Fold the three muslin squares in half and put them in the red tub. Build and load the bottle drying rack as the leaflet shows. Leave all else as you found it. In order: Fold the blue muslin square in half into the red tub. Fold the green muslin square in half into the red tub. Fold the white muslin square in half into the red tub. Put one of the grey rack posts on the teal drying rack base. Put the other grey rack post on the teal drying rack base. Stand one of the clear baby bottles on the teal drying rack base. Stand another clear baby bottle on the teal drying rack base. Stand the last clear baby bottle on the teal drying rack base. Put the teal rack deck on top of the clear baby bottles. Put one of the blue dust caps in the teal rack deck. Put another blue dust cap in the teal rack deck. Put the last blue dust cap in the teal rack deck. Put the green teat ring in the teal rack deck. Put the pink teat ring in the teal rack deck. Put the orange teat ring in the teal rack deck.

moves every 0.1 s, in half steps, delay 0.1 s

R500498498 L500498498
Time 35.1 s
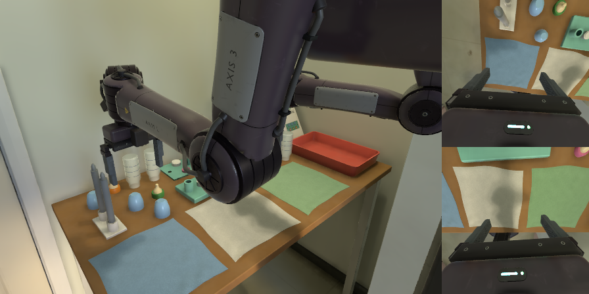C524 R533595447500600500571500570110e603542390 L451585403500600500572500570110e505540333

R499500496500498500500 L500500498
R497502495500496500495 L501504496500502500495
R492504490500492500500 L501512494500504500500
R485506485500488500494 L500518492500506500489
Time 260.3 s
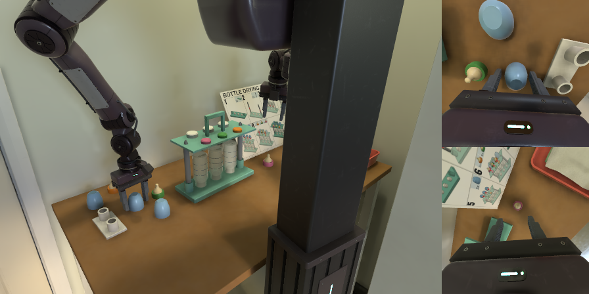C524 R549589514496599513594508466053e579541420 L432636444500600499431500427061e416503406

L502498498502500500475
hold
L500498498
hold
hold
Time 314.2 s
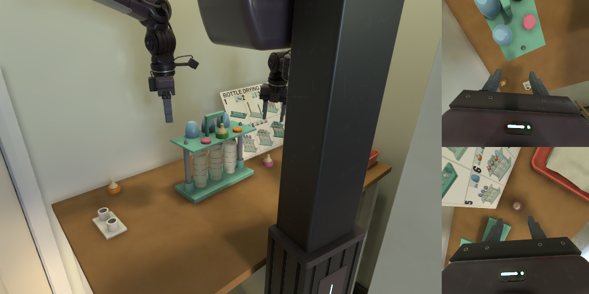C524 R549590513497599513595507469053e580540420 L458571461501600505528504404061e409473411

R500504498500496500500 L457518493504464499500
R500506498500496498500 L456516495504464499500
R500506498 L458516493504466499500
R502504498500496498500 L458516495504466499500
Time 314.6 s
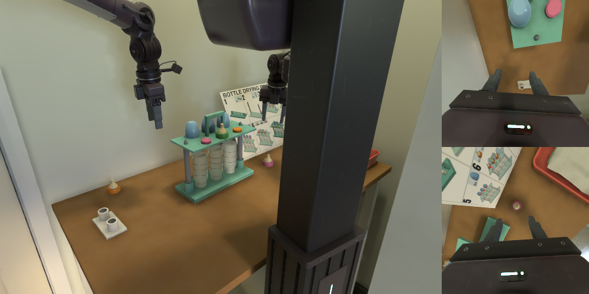C524 R549592513497599513596506472056e581541421 L448575460500600508553507416061e405474403

R503504496 L458518495504466499500
R503506496502496500500 L458518493504466499500
R500506498502496500500 L457516493504464499500
R500506498500496498500 L456516495504464499500
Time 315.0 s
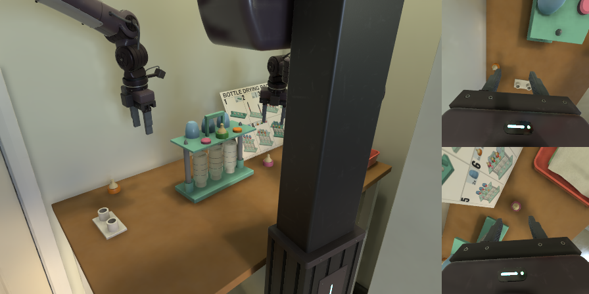C524 R549593513498599513597506475056e582540420 L438579459499599511574508434061e404476395

R500506498 L456518495504466499500
R502506498500496500503 L458520495505466497500
R500510498500496500500 L460522496507466497500
R499514496500496498500 L464528499507466497500e499508485
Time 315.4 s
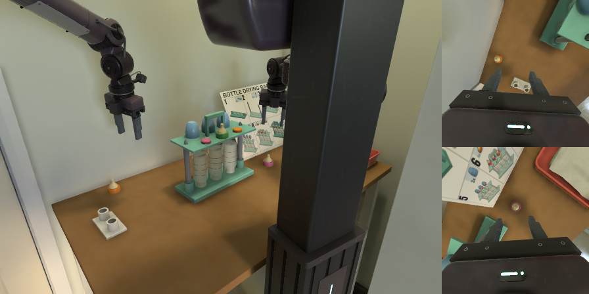C524 R549595513498599513597505478056e583540421 L428584458497599514589509456061e403478389

R499516496500494498500 L463534501507466497500e501508496
R497520495500494498500 L467538503505466495500e502516498
R495522495500494498500 L466538505507466495500
R495522495500494498500 L466538505507466495500
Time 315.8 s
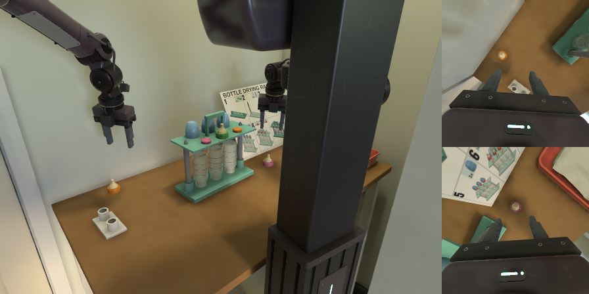C524 R548600512500599513598503482059e586540422 L420592459497598518598507482061e403481388

R495524495500494498500 L467540503507466495500
R495522495500492498503 L469540504507466495500
R495522495500492498500 L469540504507466495500
R495524495500494498500 L468540506507468495500
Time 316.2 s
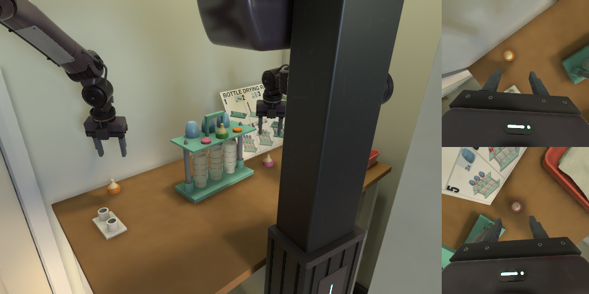C524 R546605511501599514599501488059e588540424 L412602461495598521600503509061e405487388

R498528498500496498500 L473540505505474497500
R498532500500496500500 L480542506505480497500
R500536502 L488544510504488499500e512526529
R502540502 L494544509502494500500
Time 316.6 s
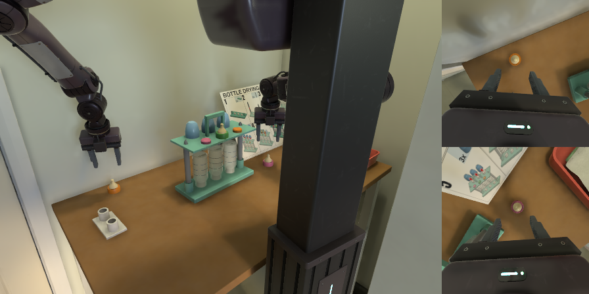C524 R545612511501599514600500490062e589540427 L407612462494597524597500525061e407492391

R503540505 L498540512
R503534505 L498536508
R502524502 L501524504
R502514500 L502514500
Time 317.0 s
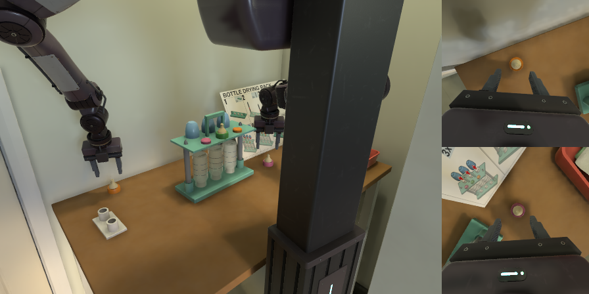C524 R545620512501599513600500490062e589541429 L406620464494597524597500526061e410498396

R502506498 L500506500
hold
hold
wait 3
L504496501
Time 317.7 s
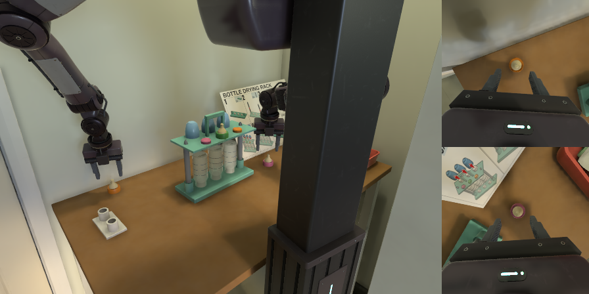C524 R545621512501599514600500490062e589541430 L406622465494597524597500526061e410498396

hold
hold
hold
R502504500 L502504500
R506512501500500500497 L502512500
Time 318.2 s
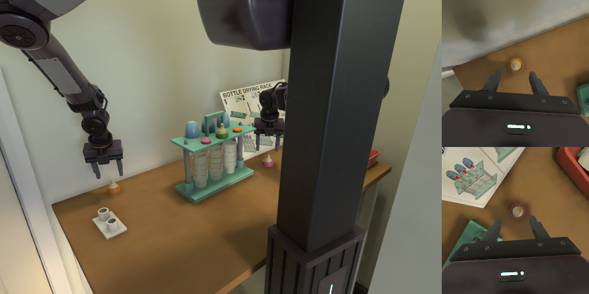C524 R545622512501599514600500490062e589541430 L406622465494597524597500526061e411499397

R508522502 L504520503
R510530502502500500500e505500517 L503526505500500500497
R509532504 L503530507
R507532504 L501530504
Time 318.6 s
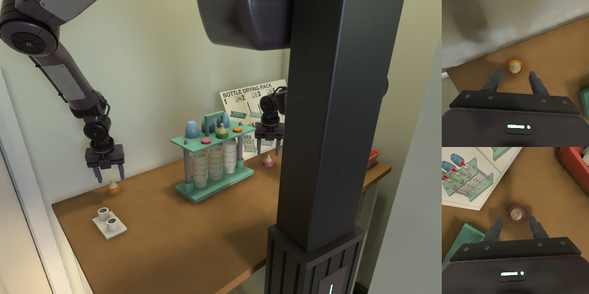C524 R547628513501599514600500490059e589541432 L406628466494597524597500525061e414503400

R504528503500498500500 L501526506
R504526503500498500496 L501524506
R502524502 L501522504
R502522500 L499520504
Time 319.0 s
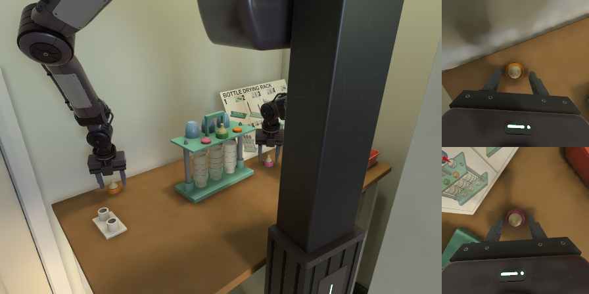C524 R548634514501599514600500491055e588541435 L406633468494597524597500526061e417506403

R502516502 L500516502500500502496
R502510500 L502510502
L500502500500500500500
L502498498
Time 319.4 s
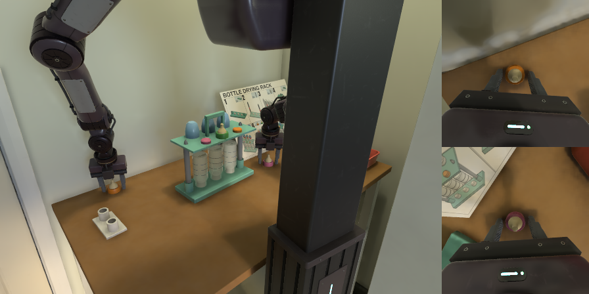C524 R547637514501599514600500491055e587541436 L406637468494597524597500525055e420510406

R500500498
hold
R500498498500500500476 L502498498500500500476
R502498498
hold
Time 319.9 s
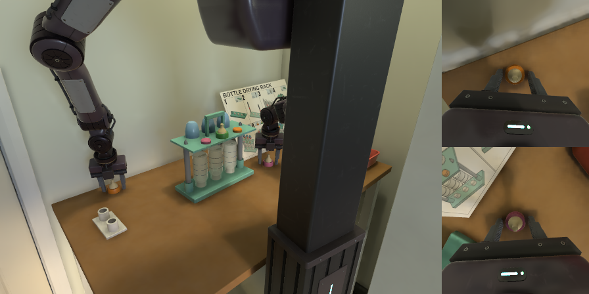C524 R547637514501599514600500491055e587541436 L406637468494597524597500525055e420510406

hold
hold
hold
hold
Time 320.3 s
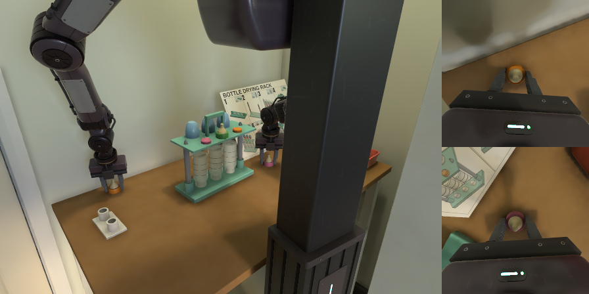C524 R548637514501599514600500491041e587541436 L406637468494597524597500525042e420510406

hold
L500498498
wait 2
L503490496
L503478495
L504462491e474470488
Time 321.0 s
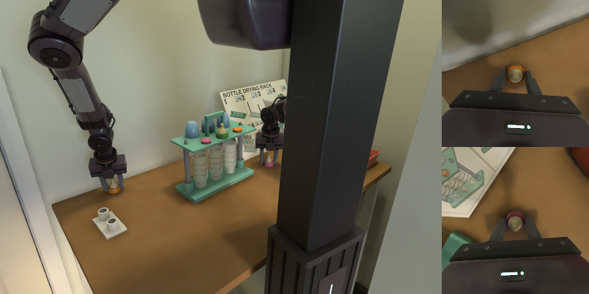C524 R548637514501599514600500491041e587541436 L406635468494597524597500525042e419508404

L505448487
L508434483500502500500
L514424482500506500500
L522422484498512500500
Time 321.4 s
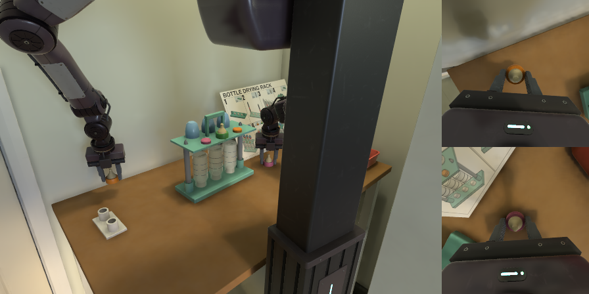C524 R548637514501599514600500491041e587541436 L407621465494597524597500523042e410498396

L531426486498518500500
L541432490500524500500
L546436493500530500500e485462485
L550438496500532500500e488464491
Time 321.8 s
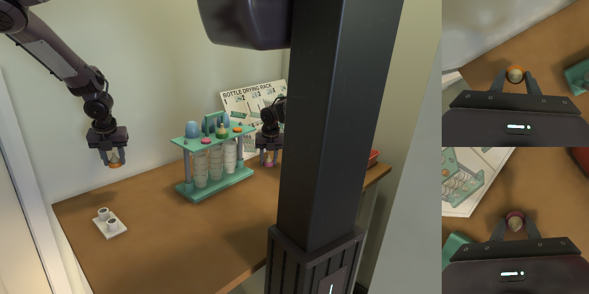C524 R547637514501599514600500491041e587541436 L416605462498597524600500506042e405488389

L554438497498534500500
L554440495498534500500
L554440497500534500500
L554440497500534498500
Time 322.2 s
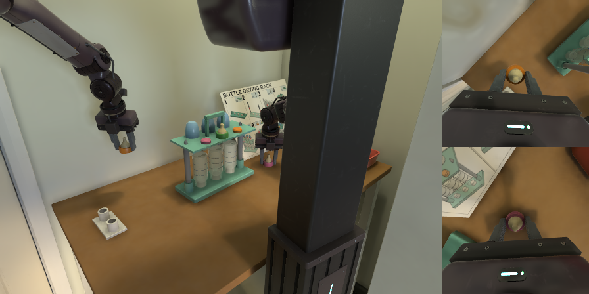C524 R547637514501599514600500491041e587542436 L427592462504597524598501479042e403482386

L554440495500534498500
L556446495498534500500
L556450495498534500500
L560456498500534500500e500482520
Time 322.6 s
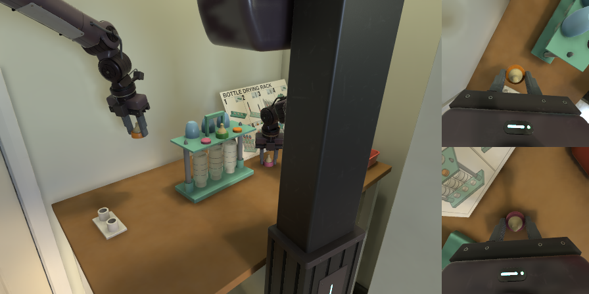C524 R548637514501599514600500491041e587542436 L439579461511597521589500454042e403478386

L564466497500534500500e499484524
L570476496500534500500e503494533
L572482497500534500500e506498540
L572486498500534500500
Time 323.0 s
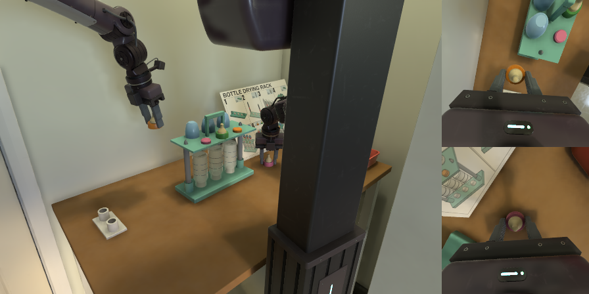C524 R548637514501599514600500491041e587541437 L454573460516597518574500432042e403475393

L572488497500534500500
L572486497500534500500
L572486498500534500500
L572486498500534500500
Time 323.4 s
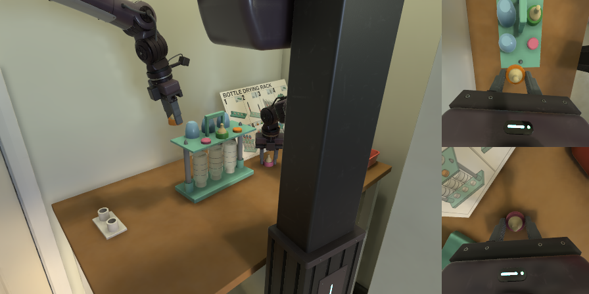C524 R548637514501599514600500491041e587541437 L470571460520597513553500415042e406476403

L574486499500534500500e522496562
L573490503500534500500e529496567
L571492511498532500500
L571494523498532498500
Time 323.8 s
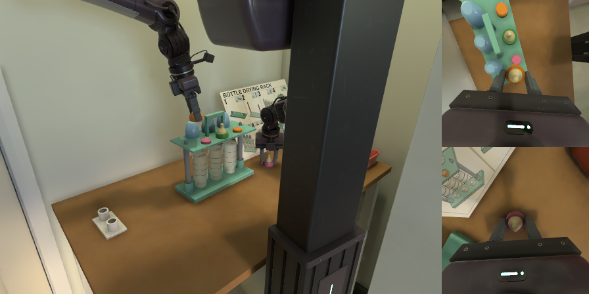C524 R548637514501599514600500491041e587541436 L486569461523597506529499404042e412476418

L569500533500532500500
L568502545502532500500
L568504555502530500500
L566506556500530500500e575500571
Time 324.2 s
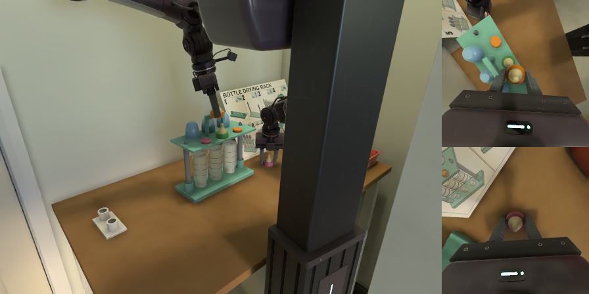C524 R548637514501599514600500491041e587541436 L501569471524597501505499400042e426477434

L562510554500528498500e575494562
L551514549502524498500e566504546
L537518540502518500500e556508534
L523524525500512500500
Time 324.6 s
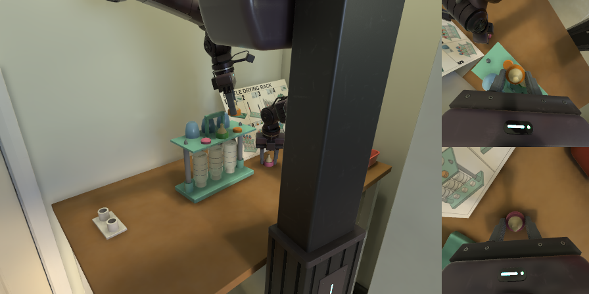C524 R548637515501599514600500491041e587541436 L513573483524597496486499401042e441478445

L511530517502508500500
L502530509502504498500
L496528501
L496524499
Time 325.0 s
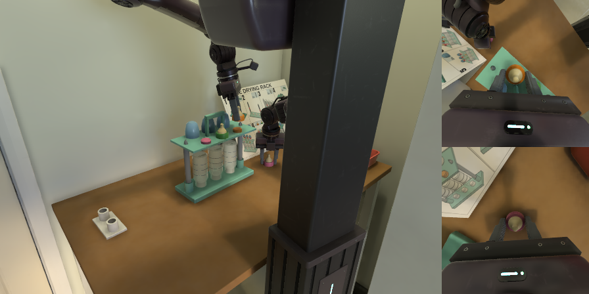C524 R548637514501599514600500491041e587541436 L515580485524597495482500402042e445481447

L498520498
L498514498
L498510498
L499506496
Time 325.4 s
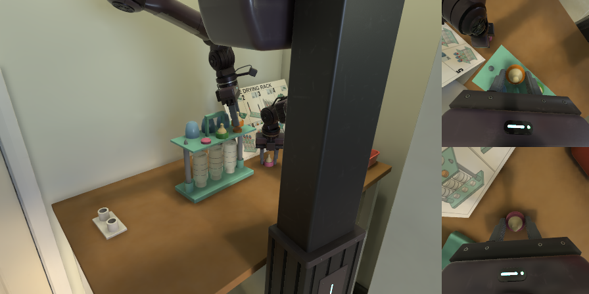C524 R548637514501599514600500491041e587541436 L514583486524597495482500402042e446483447

L501504496
hold
hold
L498498498
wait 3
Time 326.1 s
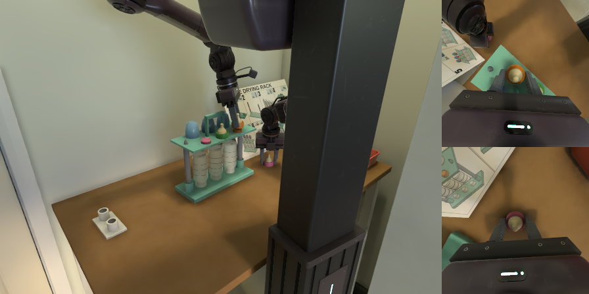C524 R548637514501599514600500491041e587541436 L514584486524597495482500402042e446484447

L498498498
L496498497
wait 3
L499500496
L499502496
L499504496
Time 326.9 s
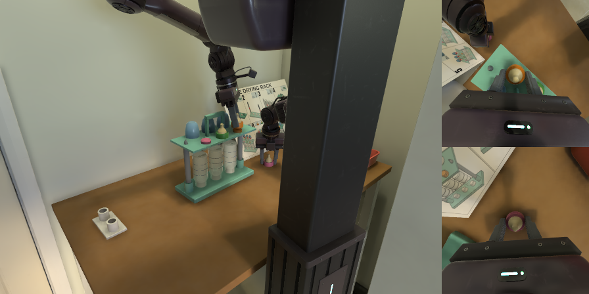C524 R548637514501599514600500491041e587541436 L514584485524597495482500402042e446484447

L498504498
L498504498
L501506496
L501506496
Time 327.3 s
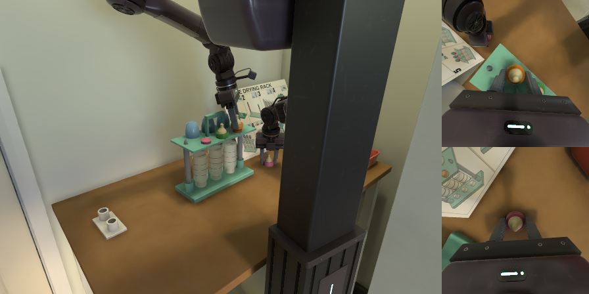C524 R548637514501599514600500491041e587541436 L514586485524597495482500402042e446485447

L498506498
L498506498
L501506496
L501506496
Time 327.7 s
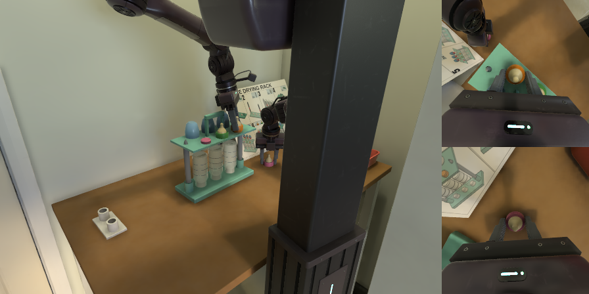C524 R548637514501599514600500491041e587541436 L514587485524597495482500402042e447485447

L499504496
L498502498
hold
hold
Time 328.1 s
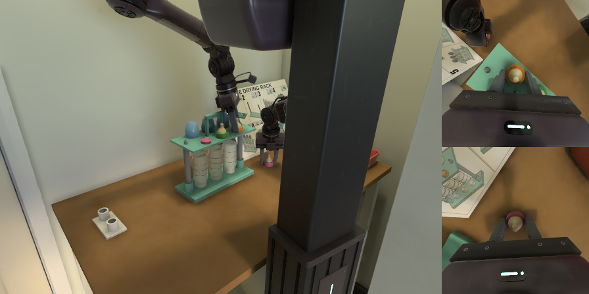C524 R548637514501599514600500491041e587541436 L514588485524597495482500402042e447486447

L499498496500500500512
hold
hold
hold
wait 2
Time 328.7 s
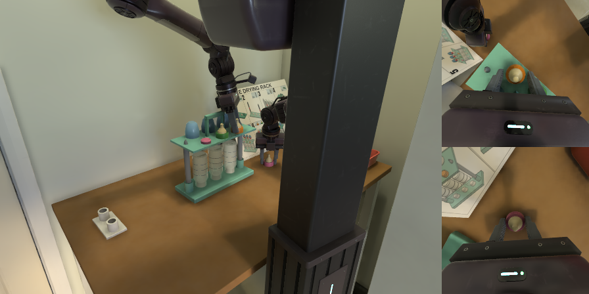C524 R548637514501599514600500491041e587541436 L514588485524597495482500402054e447486446

hold
hold
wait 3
L500494498
L500486498
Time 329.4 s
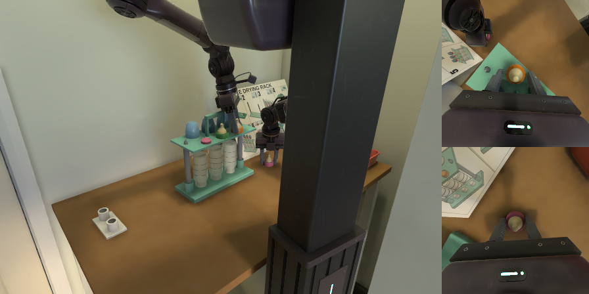C524 R548637514501599514600500491041e587541436 L514588485524597495482500402054e447486447

L500476498
L501466496500500500503
L501456496
L499448496
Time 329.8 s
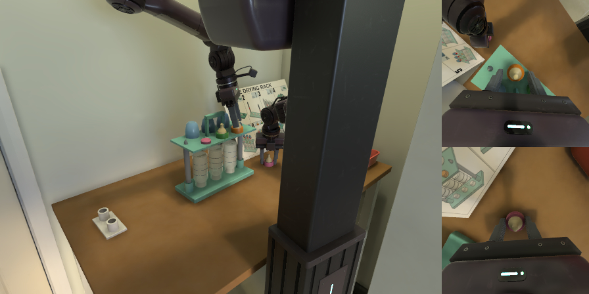C524 R548637514501599514600500491041e587541436 L514581485524597495482500402054e445482447

L499444494
L496446491500500500504e489466502
L487452485500498502500
L473460474500496502500
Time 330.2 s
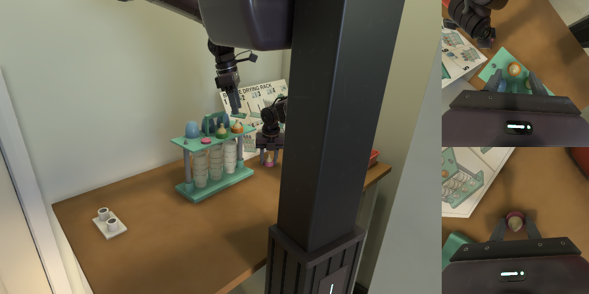C524 R548637514501599514600500491041e587542436 L513569484523597496483500402058e441475446

L456470458501494504500
L438480446501492504504
L427488438501490506500
L420492430501488506500
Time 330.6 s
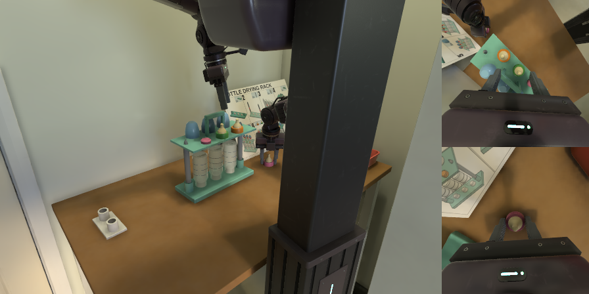C524 R548637514501599514600500491041e587542436 L500564473520598498489500401062e428472437

L419492428499488506500e434486433
L416494430499490506504e441482431
L416496432500490508500e446484426
L418498430500488508500e449490418
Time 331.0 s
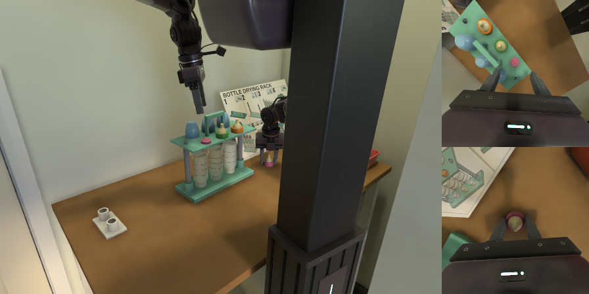C524 R548637514501599514600500491041e587541437 L481563458515599500498500400066e413469420

L418500434499488506500e453490411
L416506434499490506500e461492404
L415506436499490506500
L415506436499490506500
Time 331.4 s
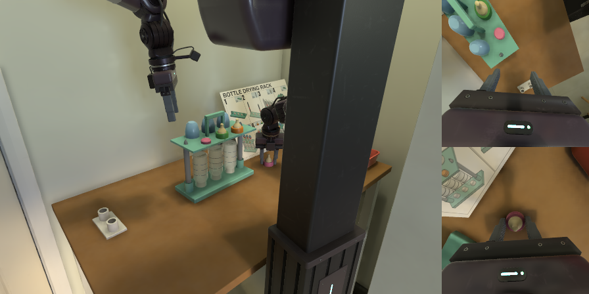C524 R548637514501599514600500491041e587541436 L462564444510599501507500400066e404467398

L415508438498490508500
L415508438498488508503
L415506438499488506500
L415506436499488506500
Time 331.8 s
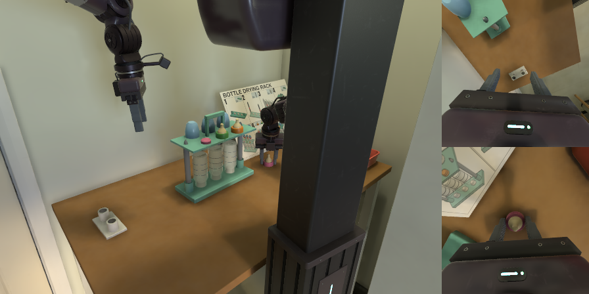C524 R547637514501599514600500491041e587541436 L442566430506600501515500401066e402468372

L417508438498490508500
L420508441498490508500
L433506447499490506500
L447504459499492504500
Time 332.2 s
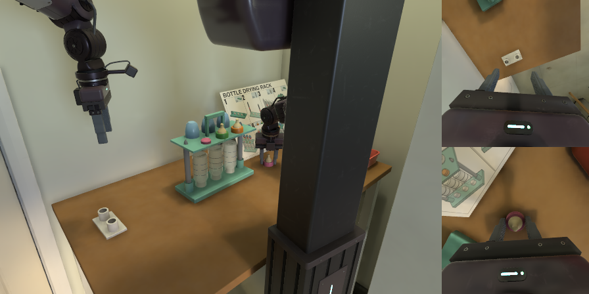C524 R547637514501599514600500491041e587541437 L425568417501600500523500403069e408469351

L465502472
L479500483500498502500
L491498494500498502500
L500498498
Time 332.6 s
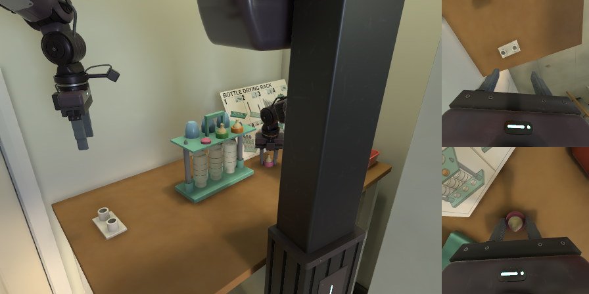C524 R547637514501599514600500491041e587541437 L419568413500600500525500403069e410469346

hold
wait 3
L504498501
L506498501
hold
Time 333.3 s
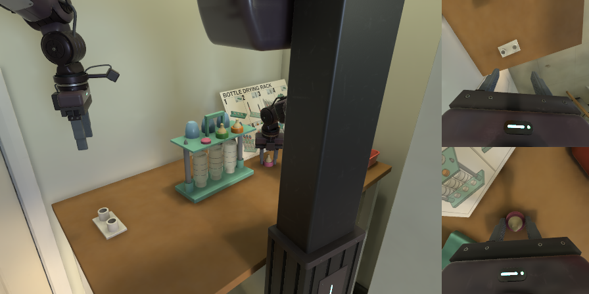C524 R547637514501599514600500491041e587541437 L419568413500600500526500403069e410469346

hold
hold
R500492498
R500482498
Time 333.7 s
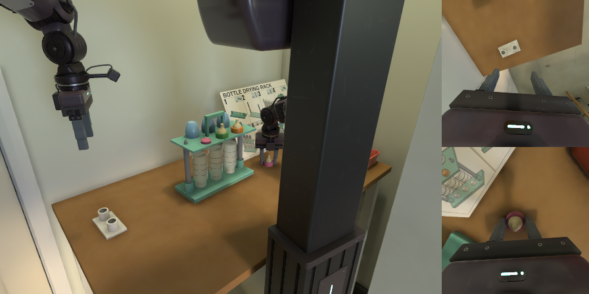C524 R547636514501599514600500491041e587541436 L419568413500600500526500403069e410469346

R503468496
R503452496
R501438496
R501428494
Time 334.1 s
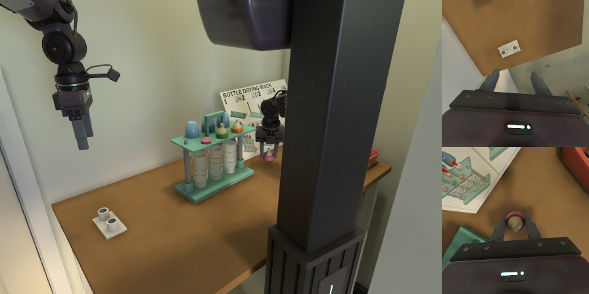C524 R547626514501599514600500491041e589541432 L419568413500600500526500403069e410469346

R502420492
R502420492
R502420492
R500420492
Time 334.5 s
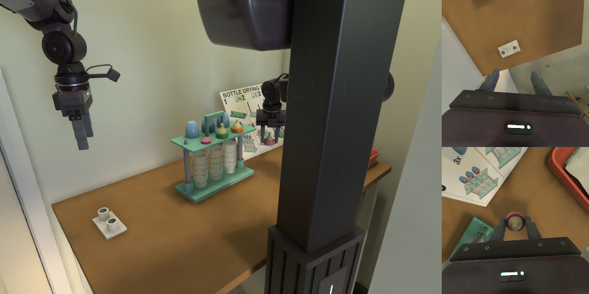C524 R547608512501599514600500491041e590540426 L419568413500600500526500403069e410469346

R498420489
R496420489
R497422487
R493424484
